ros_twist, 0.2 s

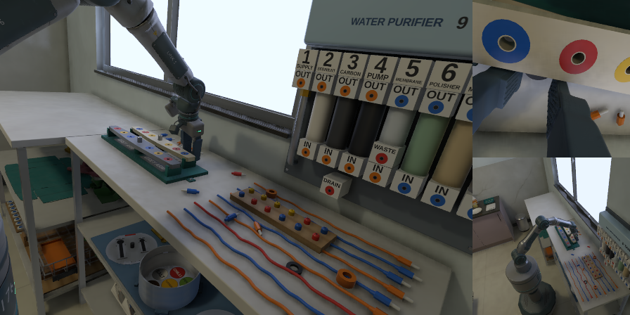R 624 373 868, 15 24 -96, -28 94 19, 32. Base. Camera 292 -493 1197, 50 80 -33, 87 -48 15

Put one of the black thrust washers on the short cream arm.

twist: {linear: {x: 0.001, y: 0.002, z: -0.003}, angular: {x: -0.02, y: -0.02, z: 0.00}}
gripper: {position: 0.029}
cmd_vel: {linear: {x: 0.000, y: 0.000}, angular: {z: 0.00}}
